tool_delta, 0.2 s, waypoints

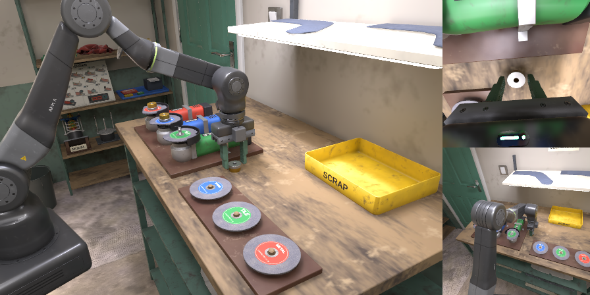R 8 446 876, -1 100 0, 90 0 44, 47. Base. Camera 474, -3 42 91, 100 7 0

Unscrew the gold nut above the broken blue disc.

R505491410500500500500 B500500500
